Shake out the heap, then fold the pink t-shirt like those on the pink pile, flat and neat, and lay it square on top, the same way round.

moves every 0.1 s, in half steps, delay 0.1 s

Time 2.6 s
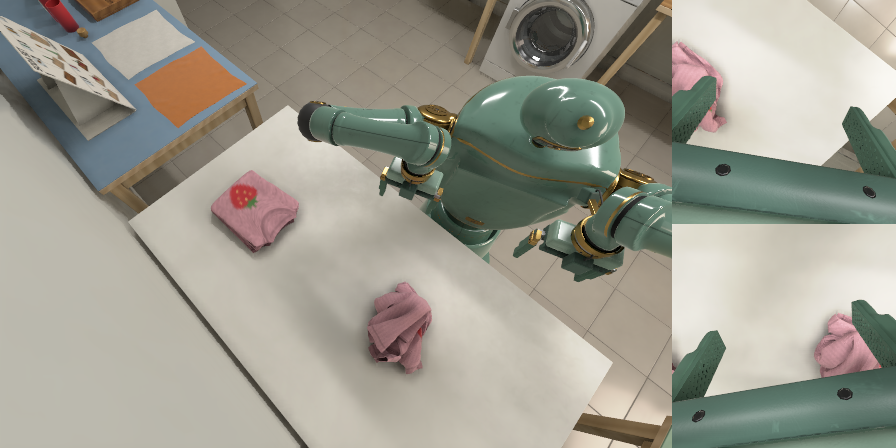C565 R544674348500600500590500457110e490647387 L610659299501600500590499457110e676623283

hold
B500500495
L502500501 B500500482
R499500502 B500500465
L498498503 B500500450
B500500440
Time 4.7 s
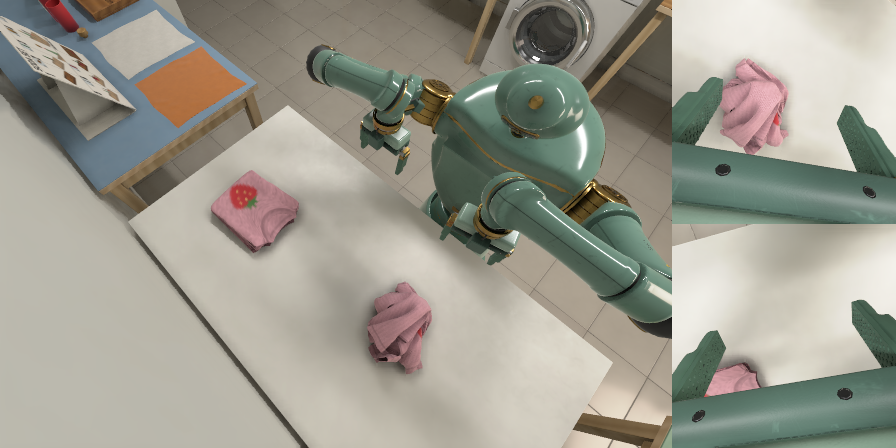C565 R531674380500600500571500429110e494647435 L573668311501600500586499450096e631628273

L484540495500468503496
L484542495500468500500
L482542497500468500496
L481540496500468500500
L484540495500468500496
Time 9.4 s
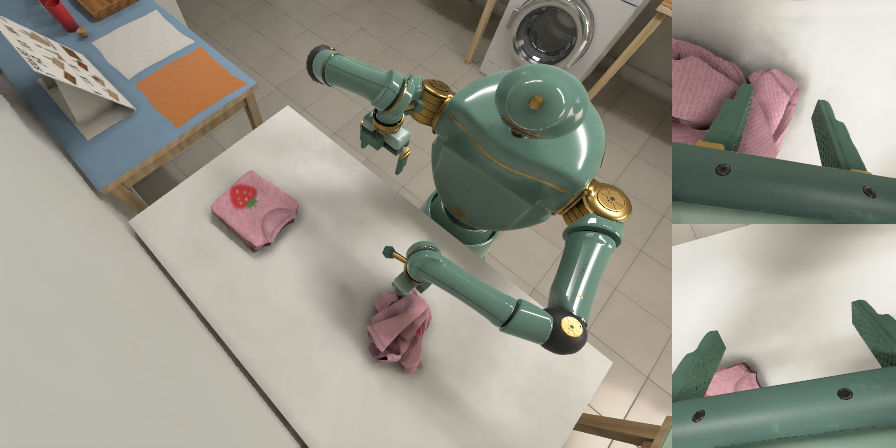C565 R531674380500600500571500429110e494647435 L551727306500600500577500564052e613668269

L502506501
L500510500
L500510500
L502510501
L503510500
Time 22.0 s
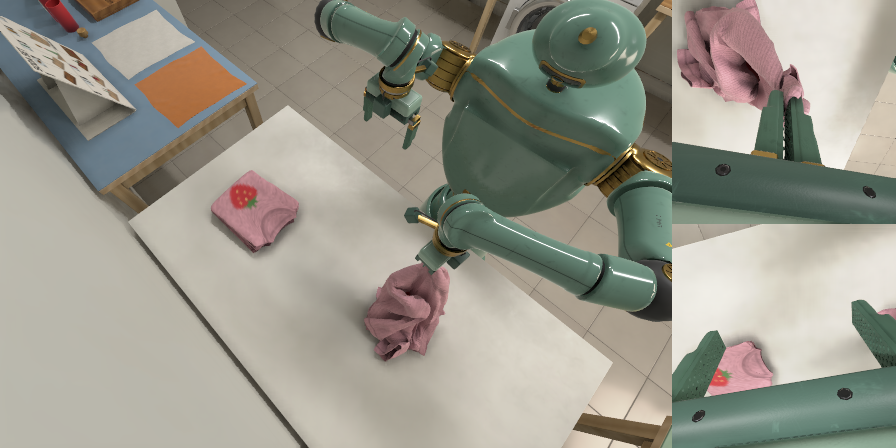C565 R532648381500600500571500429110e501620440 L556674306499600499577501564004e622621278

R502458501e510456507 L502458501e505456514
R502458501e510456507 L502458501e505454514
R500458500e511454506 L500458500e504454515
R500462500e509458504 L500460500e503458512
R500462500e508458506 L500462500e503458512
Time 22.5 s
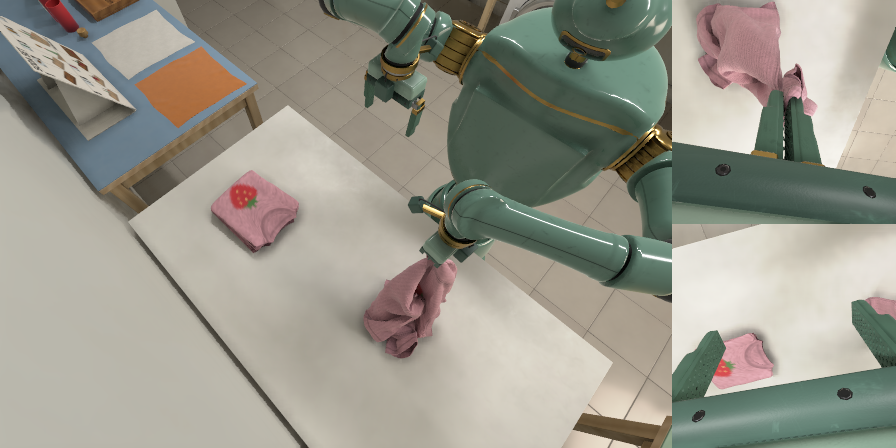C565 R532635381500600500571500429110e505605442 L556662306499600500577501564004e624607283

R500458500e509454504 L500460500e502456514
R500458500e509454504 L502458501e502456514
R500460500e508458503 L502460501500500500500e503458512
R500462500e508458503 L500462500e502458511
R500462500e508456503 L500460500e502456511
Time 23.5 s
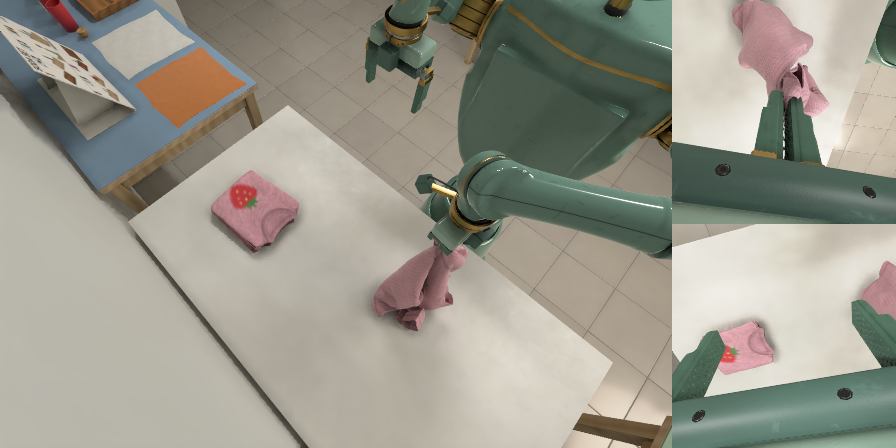C565 R531620380500600500571500429110e508586445 L555646306500600500577500564004e625587288

hold
hold
hold
L500498500
hold
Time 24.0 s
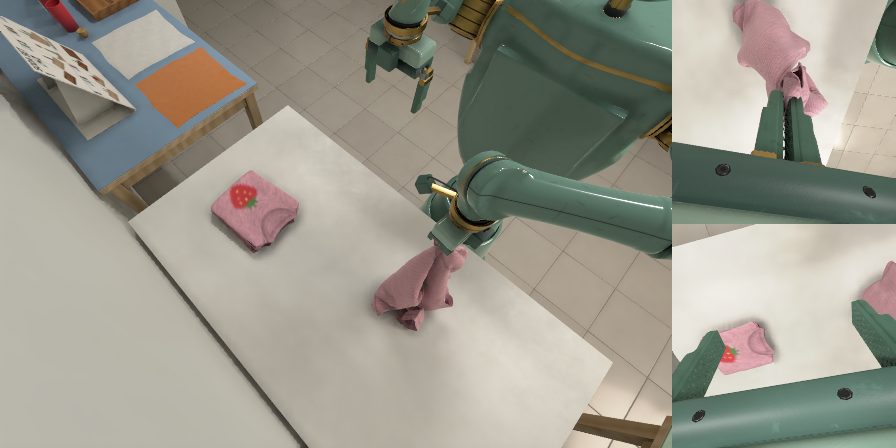C565 R531619380500600499571500429110e508586445 L555646305500600500577500564004e625587288

hold
hold
hold
hold
hold
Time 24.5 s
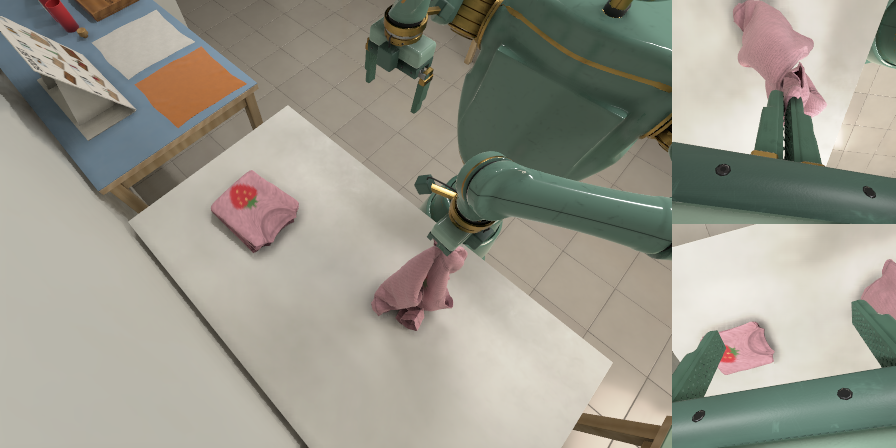C565 R531619380500600499571500429110e508586445 L555646305500600500577500564004e625587288

hold
hold
hold
hold
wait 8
L501478498505500504500
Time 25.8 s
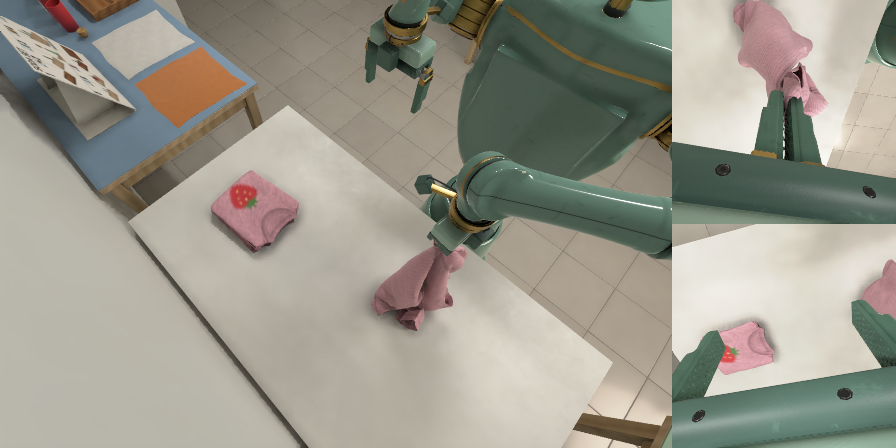C565 R531619380500600499571500429110e508586445 L555646305500600500577500564004e625587288

L501456496511500508500
L503432492518502513500
L503414490521502516500
L502404491522500517500
L500404490524500518500
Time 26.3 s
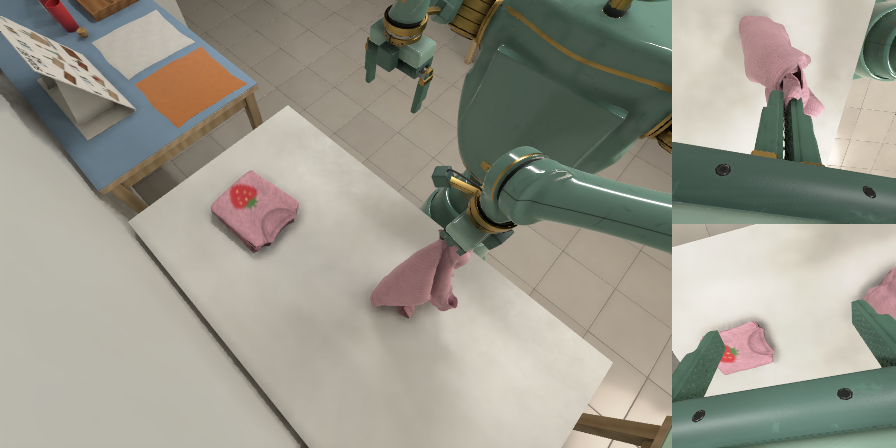C565 R531619380500600499571500429110e508586445 L555632304491599511577500563004e631584285

L500404490523500519500
L503404490523500519500
L503402490524500518500
L500402490524500518500
L500402490523500519500
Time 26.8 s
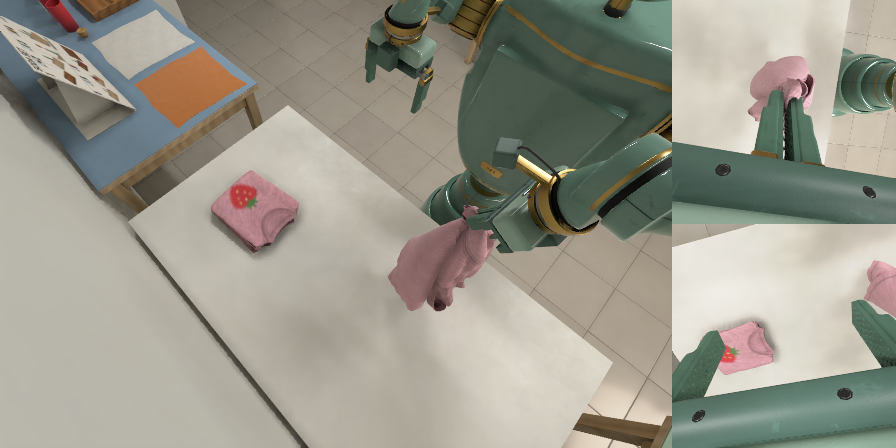C565 R531619380500600499571500429110e508586445 L556606301474591532577499564004e638580284

L500404490523500519500
L503402490523500519500
L503406490521500518500
L502424491519500514500
L501444496513500510500
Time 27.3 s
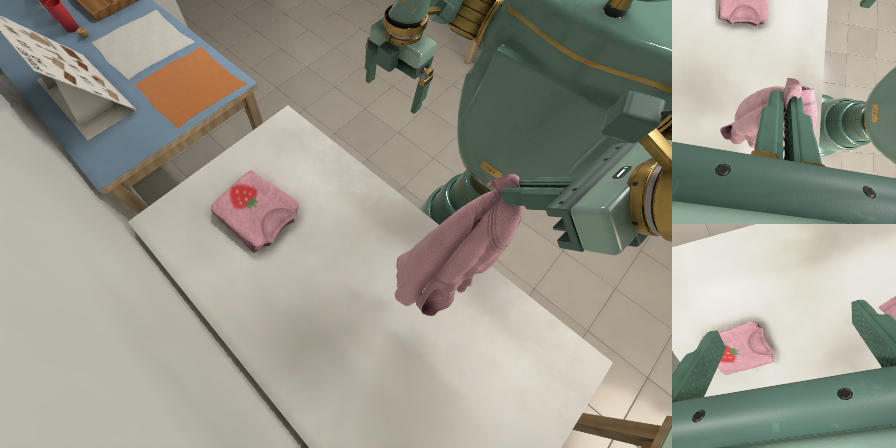C565 R531619380500600499571500429110e508586445 L556580298459576550577500564004e638575287

L498470499506500505500
L500490500
hold
hold
hold
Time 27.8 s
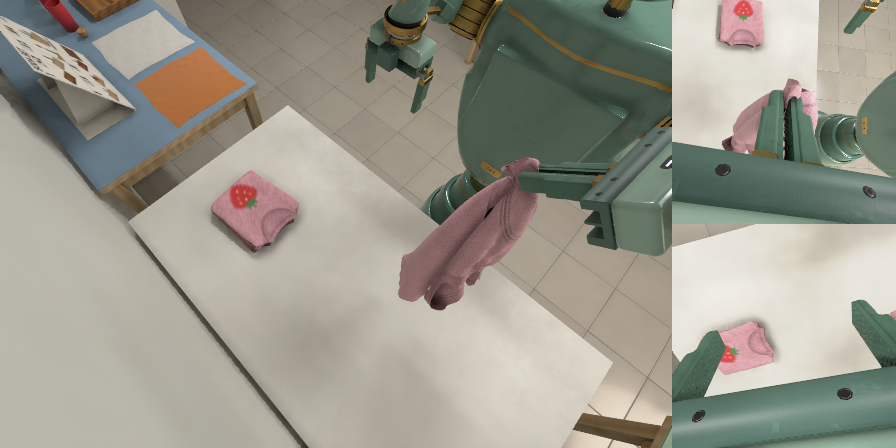C565 R531619380500600499571500429110e508586445 L555573297455571554577499564004e636573289

hold
hold
hold
hold
hold
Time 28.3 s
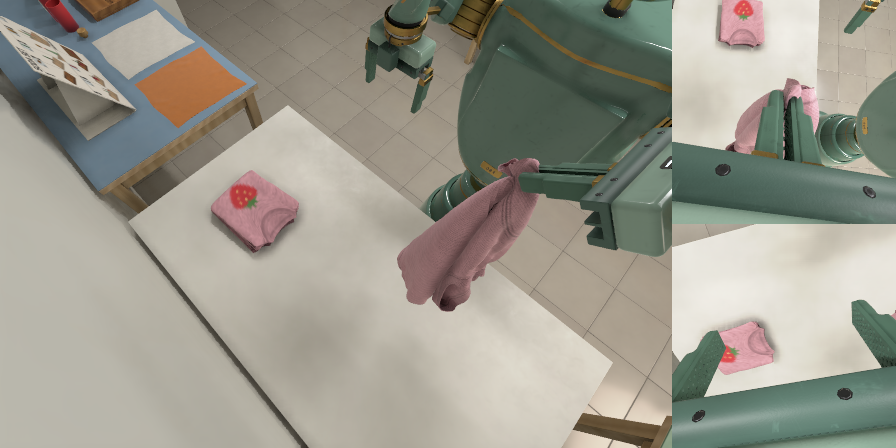C565 R531619380500600499571500429110e508586445 L555573297455571554577499564004e636573289

hold
hold
hold
hold
hold
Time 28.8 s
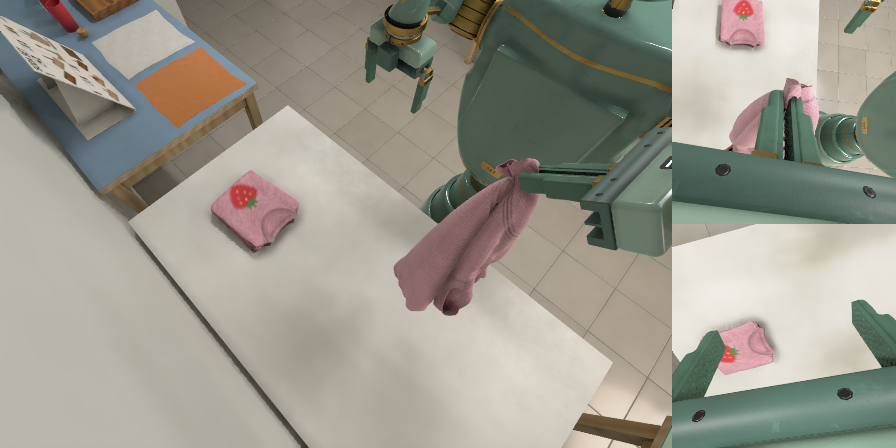C565 R531619380500600499571500429110e508586445 L555573297455571554577499564004e636573289

hold
hold
hold
hold
hold
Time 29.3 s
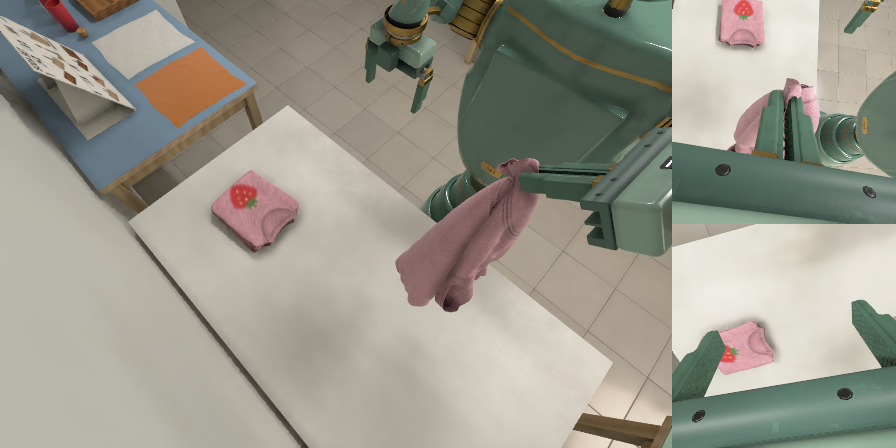C565 R531619380500600499571500429110e508586445 L555573297455571554577499564004e636573289

hold
hold
hold
hold
hold
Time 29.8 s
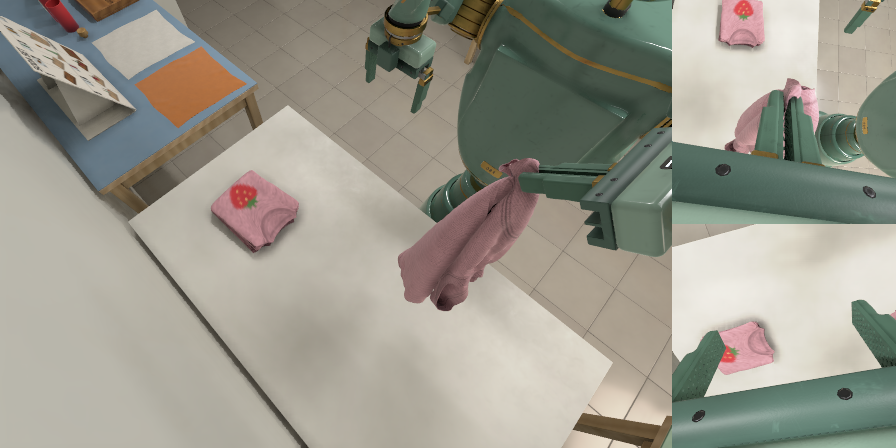C565 R531619380500600499571500429110e508586445 L555573297455571554577499564004e636573289

hold
hold
hold
hold
hold
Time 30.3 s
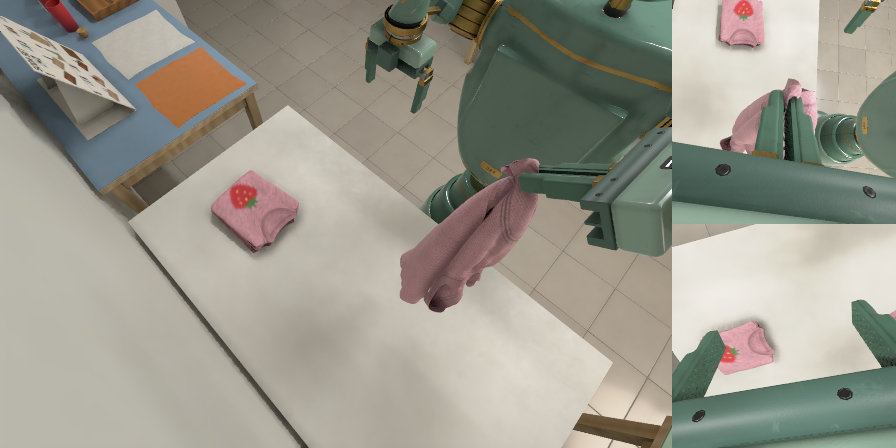C565 R531619380500600499571500429110e508586445 L555573297455571554577499564004e636573289

hold
hold
hold
hold
hold
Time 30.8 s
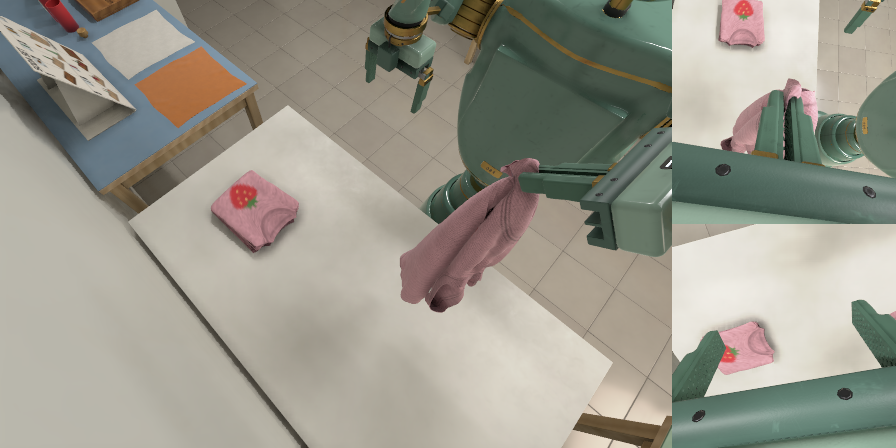C565 R531619380500600499571500429110e508586445 L555573297455571554577499564004e636573289

hold
hold
hold
hold
hold
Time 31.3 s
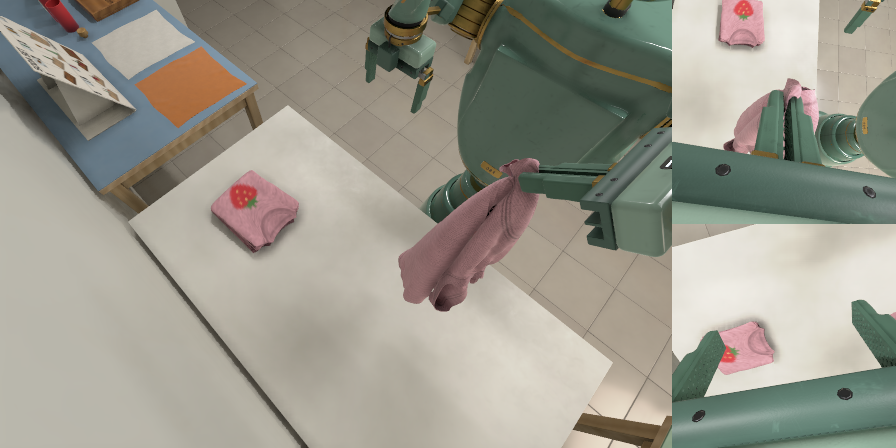C565 R531619380500600499571500429110e508586445 L555573297455571554577499564004e636573289

hold
hold
hold
hold
hold
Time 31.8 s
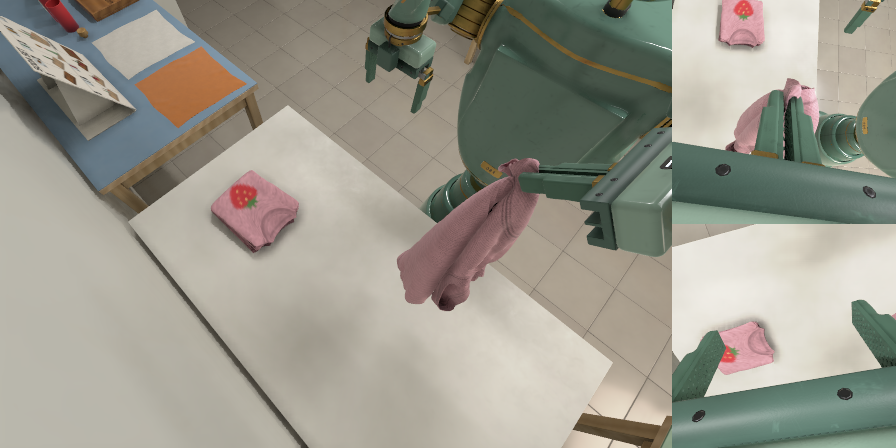C565 R531619380500600499571500429110e508586445 L555573297455571554577499564004e636573289

hold
hold
hold
hold
hold
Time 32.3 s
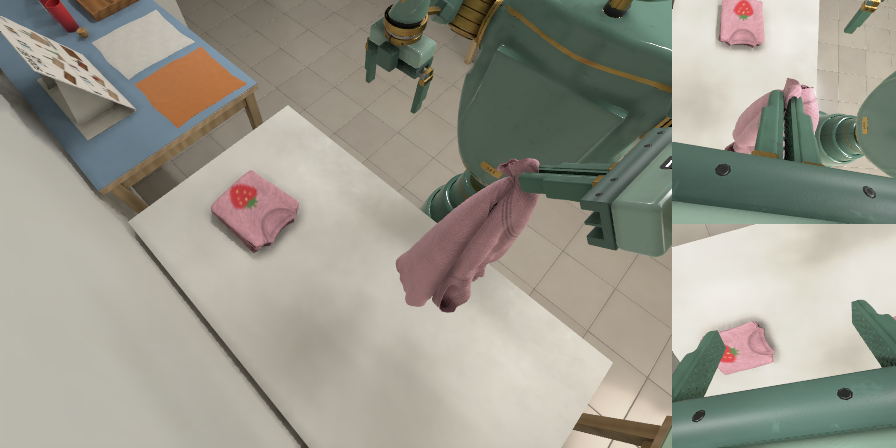C565 R531619380500600499571500429110e508586445 L555573297455571554577499564004e636573289

hold
hold
hold
hold
hold
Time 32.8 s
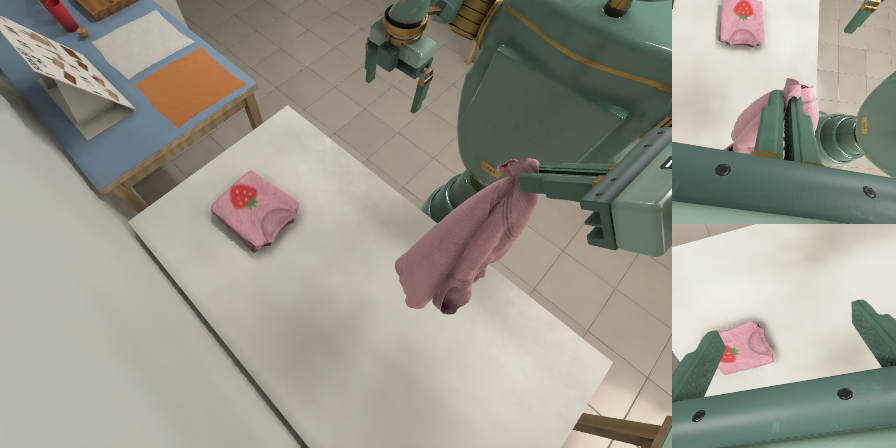C565 R531619380500600499571500429110e508586445 L555573297455571554577499564004e636573289

hold
hold
hold
hold
hold
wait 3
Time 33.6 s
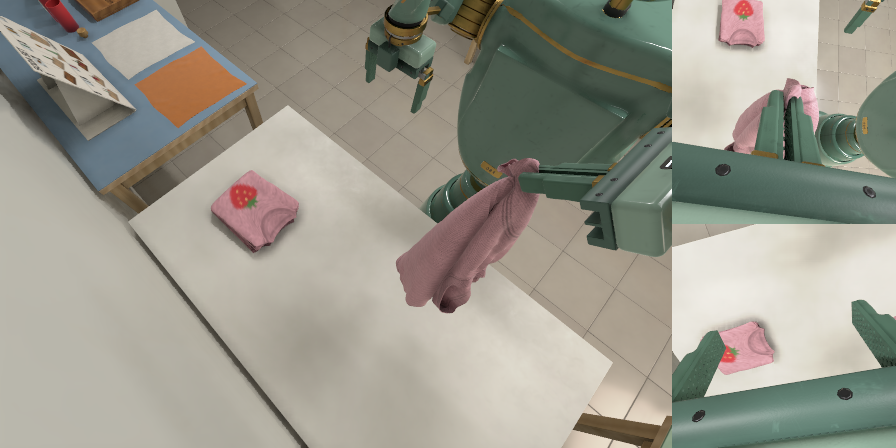C565 R531619380500600499571500429110e508586445 L555573297455571554577499564004e636573289

hold
hold
hold
hold
hold
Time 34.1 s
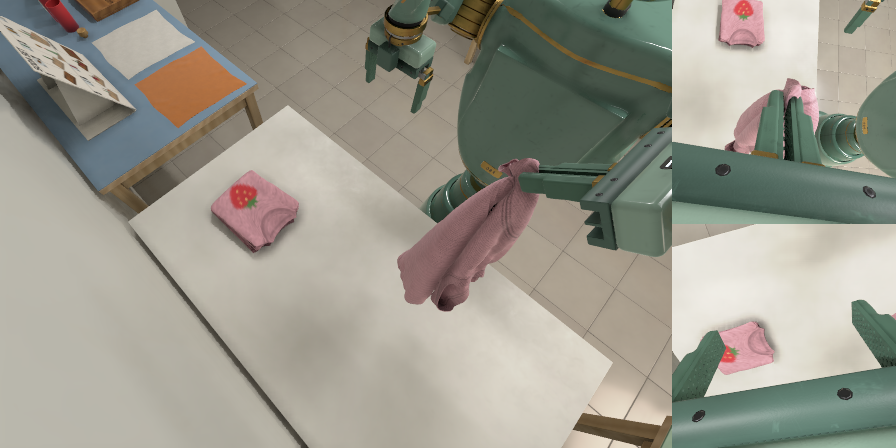C565 R531619380500600499571500429110e508586445 L555573297455571554577499564004e636573289

hold
hold
hold
hold
hold
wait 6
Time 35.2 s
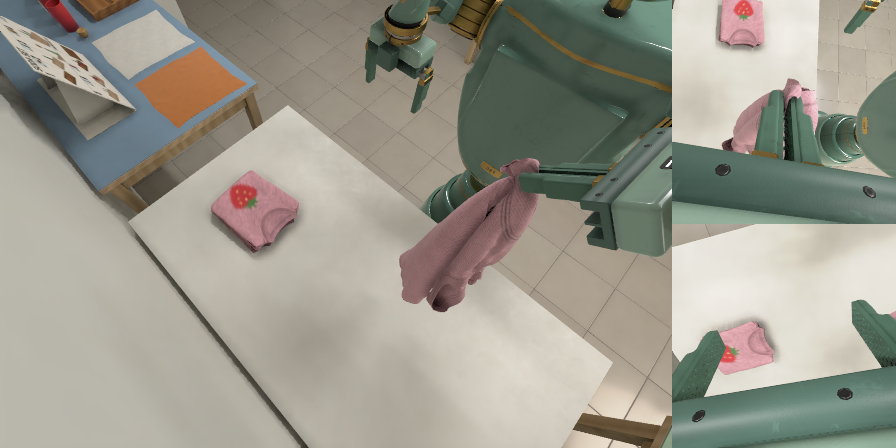C565 R531619380500600499571500429110e508586445 L555573297455571554577499564004e636573289

hold
hold
hold
hold
R502506494502504494500 L502500501496506502500
R501514486501510488496 L503502502490510503500
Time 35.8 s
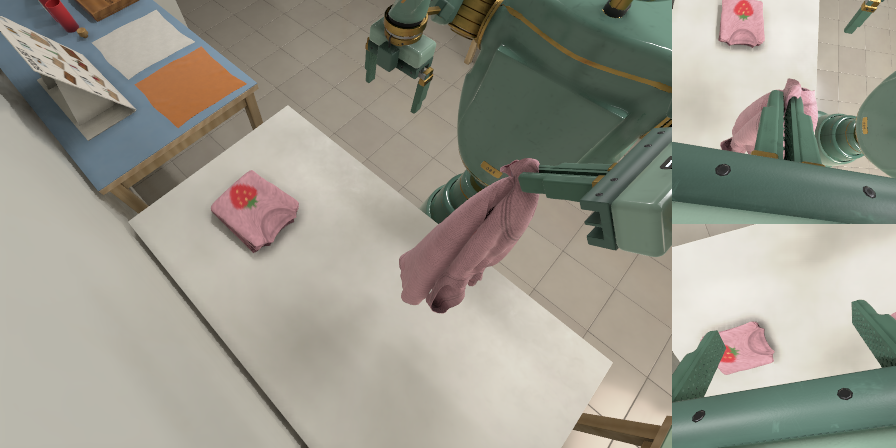C565 R531619380500600499571500429110e508586445 L555573297455571554577499564004e636573289

R499524477500514483500 L506504502486514502500
R499530472499518477497 L506506502482520501500
R501532468499520474500 L507506500479522502500
R501532468499520474497 L506506502479520502500
R501532468498520476500 L507504500478520503500
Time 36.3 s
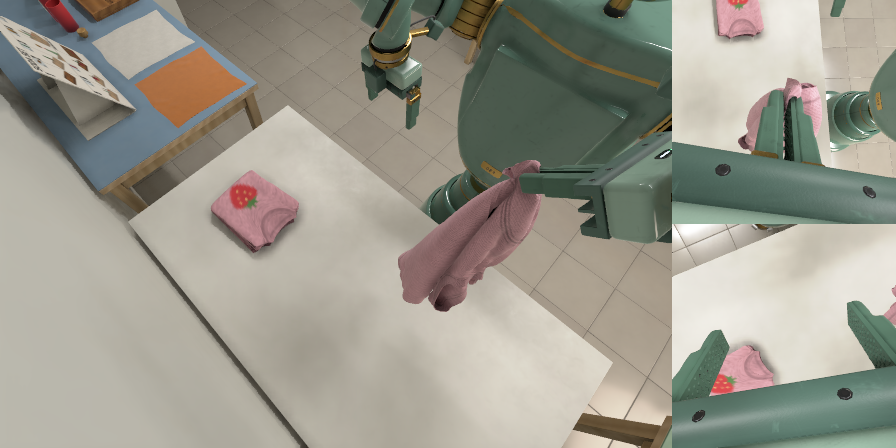C565 R531626374517598499559489420103e505592441 L557574297462577550586509551004e634570292

R502532467498520476497 L509506502478522503500
R502532467499520474500 L507506500479522502500
R501532468499520474497 L507506500479522502500
R499532467499520474500 L507504500479522502500
R499530467498518476497 L507504500479520502500
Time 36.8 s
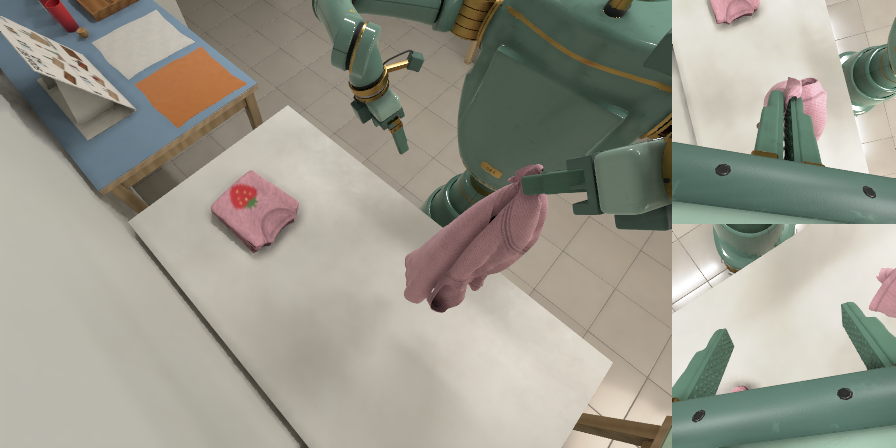C565 R531635365540592494539477411094e503602437 L558576297469586541593519530004e633567295

R499530467498518476500 L507504500479520502500
R501530466499520474497 L506506499478520503500
R501530466501520476500 L506504499478522503500
R499530467499520477497 L506504499479522502500
R498530466498520476500 L506504499480520503500
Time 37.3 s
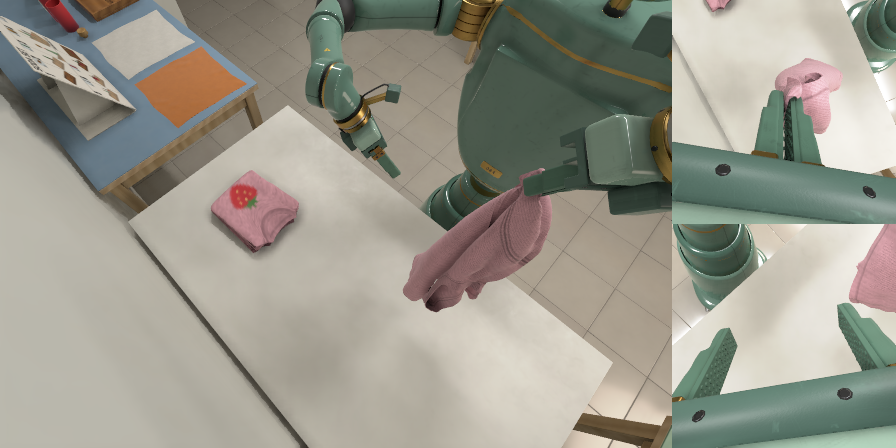C565 R531643355558580485517471406088e503612433 L560577296474592528597525507004e633564298

R498530466499520474497 L507504500480520503500
R499528464499520474500 L507504498479522502500
R499528464498522476497 L506504499479522502500
R498530466499522474500 L504502501479520502500
R497528468499520474497 L506502499478520503500
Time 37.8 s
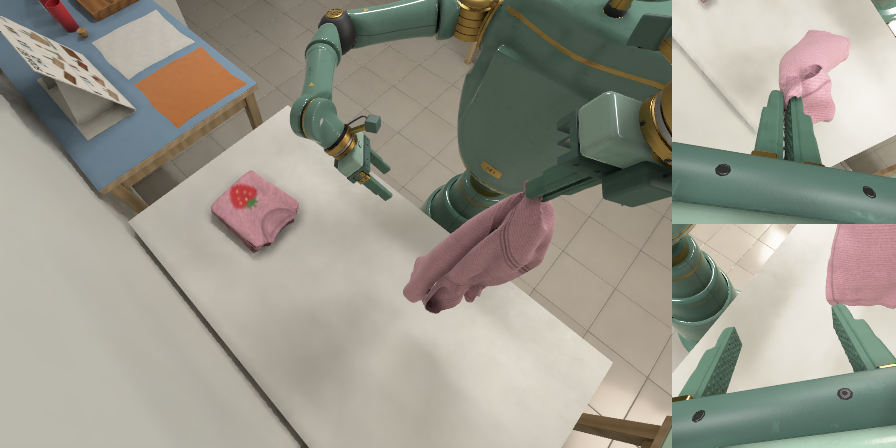C565 R530651345571565473491469405079e503623431 L561579296477596515595525483004e635561299

R498528466499520477500 L506502499479522504500
R497528463499520477497 L506502499480522503500
R496528465499520474500 L506502499479520502500
R495528466499520474497 L504502498479520502500
R496528465499520474500 L503502500480522503500
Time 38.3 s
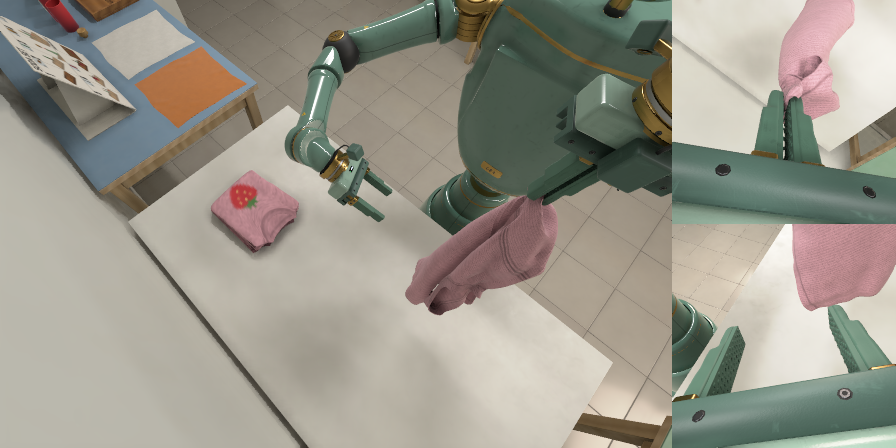C565 R529659336578547459468474409073e506633427 L562580295477597500589522460004e639560298

R496528465499520474497 L506502499480522503500
R495528464501520476500 L506502499478520503500
R495528464499522477497 L503502500479520502500
R493528465498522476500 L503502500479522502500
R492530467499520474497 L503502500479522502500
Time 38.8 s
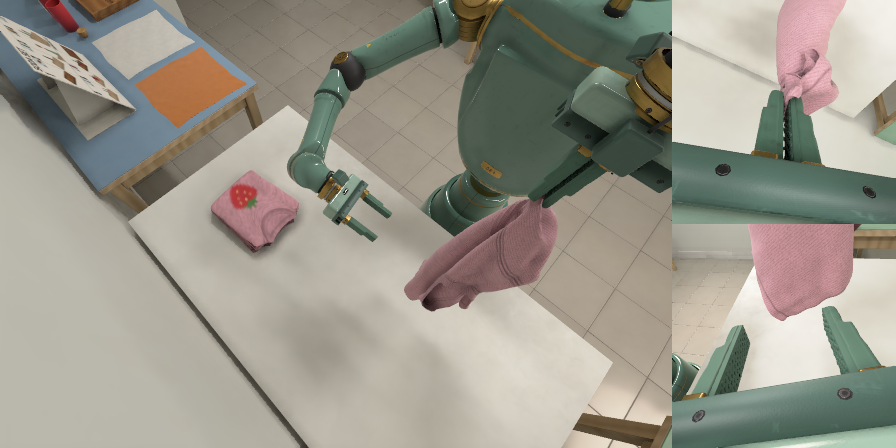C565 R527667325578526443444486418064e511646422 L563581295473595485578512438004e643558297

R493528465501520476500 L504500501480520503500
R495528466499520477500 L506500499480520503500
R496522472500516480500 L503500500483518502500
R497516480501512486500 L502500501489512502500
R497506490500508493500 L502500501494506501500
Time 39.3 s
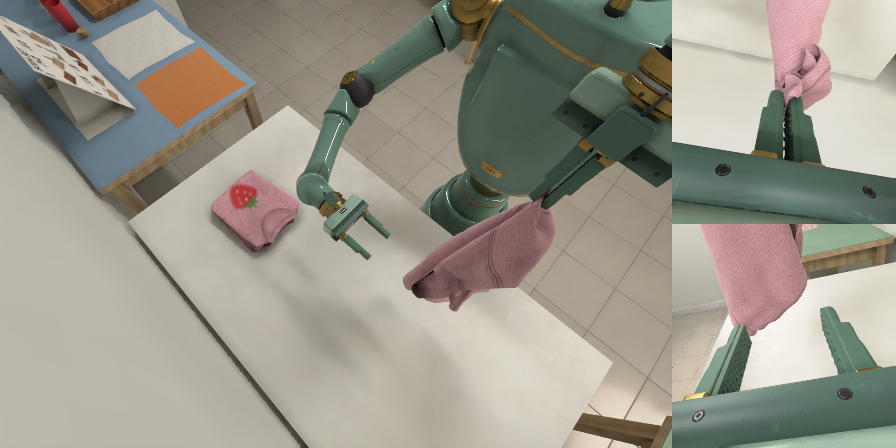C565 R525674317572511431431498427061e516653418 L563582295468591475566503425004e647558296

R498502499498504499503 L502500501497502500500
L502498501
R502500501500500500496
hold
hold
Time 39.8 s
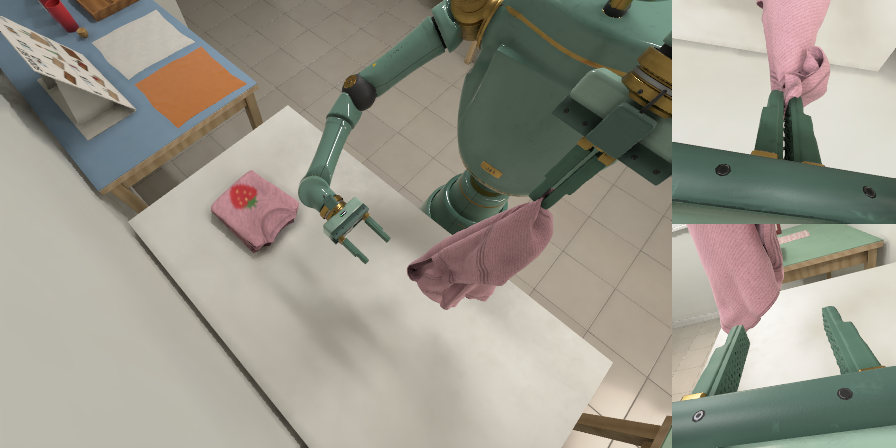C565 R525675316570509429429500430061e517655418 L563582295467590473564501423004e647558296

hold
hold
R500498500
R500496500
hold
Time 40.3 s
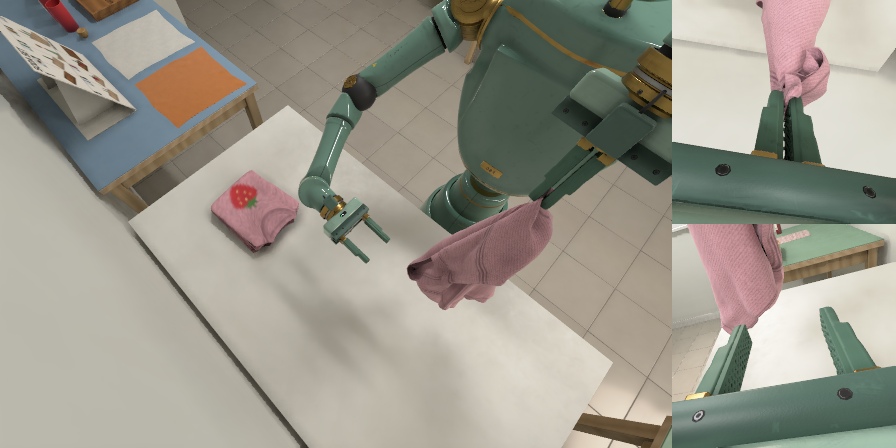C565 R525675316570509429429501430060e517654418 L563582295467590473564501423004e647558296

hold
R502498501
hold
hold
hold
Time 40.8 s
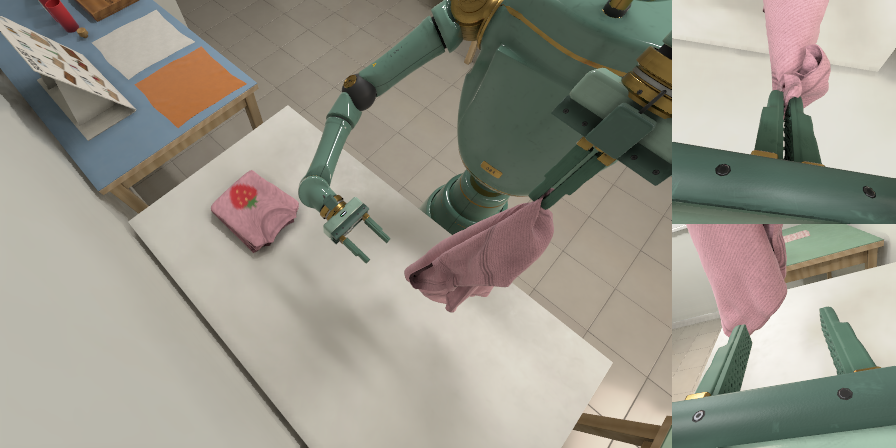C565 R525675316570509429429501430060e517654418 L563582295467590473564501423004e647558296

hold
hold
hold
hold
hold
hold
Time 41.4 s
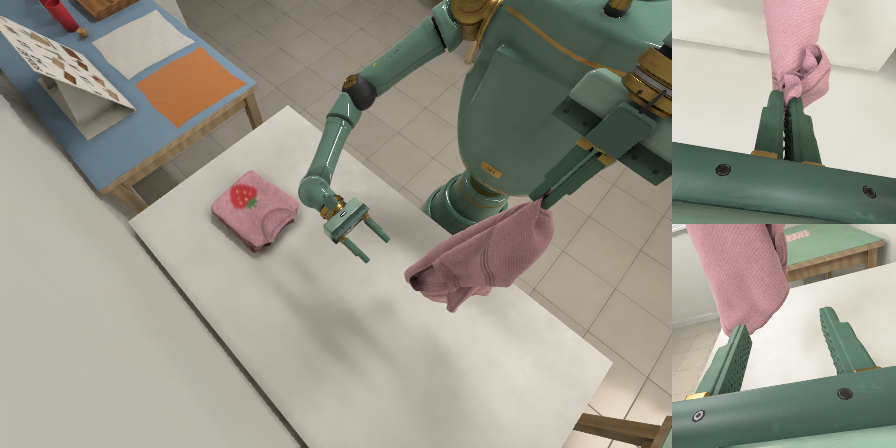C565 R525675316570509429429501430060e517654418 L563582295467590473564501423004e647558296

hold
hold
hold
hold
hold
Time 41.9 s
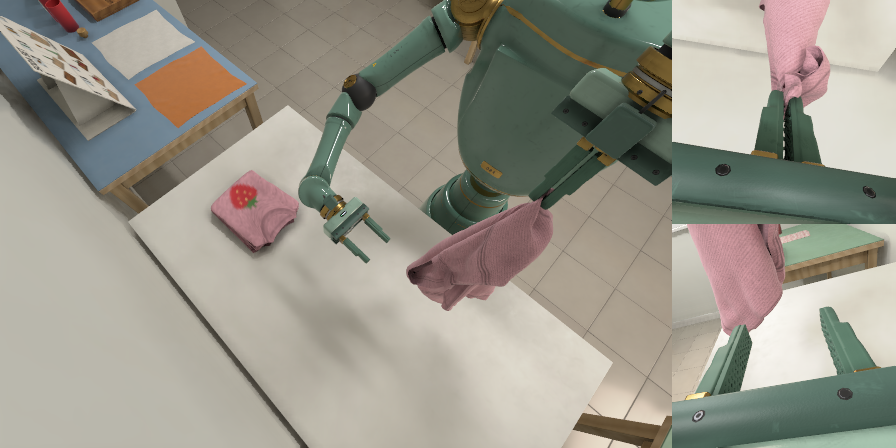C565 R525675316570509429429501430060e517654418 L563582294467590473564501423004e647558296

hold
hold
hold
hold
hold
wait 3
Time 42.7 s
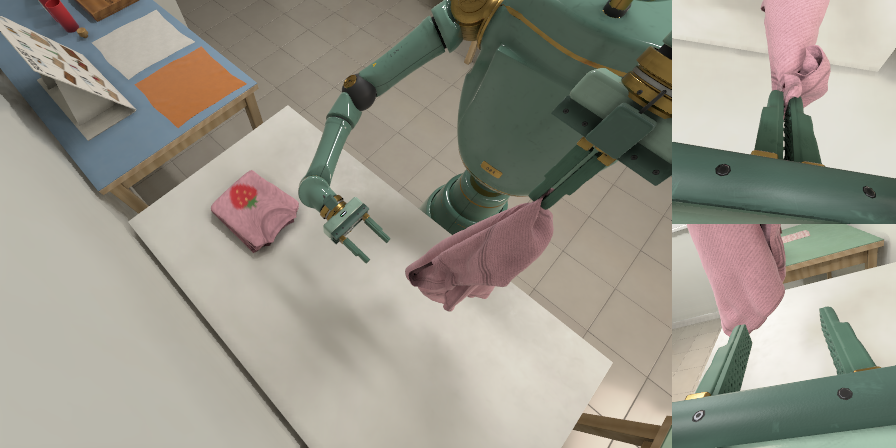C565 R525675316570509429429501430060e517654418 L563582294467590473564501423004e647558296

hold
hold
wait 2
R503496502500496500500 L503496510499504502500
R505494506500492500500 L503494520499508502500
R510492510498488499500 L503492530498512503500
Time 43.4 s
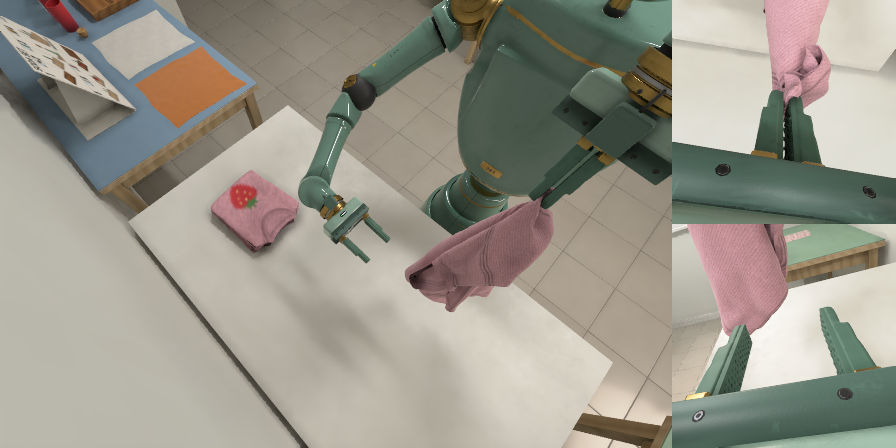C565 R525674316571509430429501429060e517654418 L563582295466590473563501422004e648558296

R512490514498484499503 L504490538498516503500
R512486514498482499500 L506488542498516503500
R512486514498482499495 L506488542499516504500
R512488514498482499500 L505488541498516506500
R512486514498482499500 L505488541496518505500
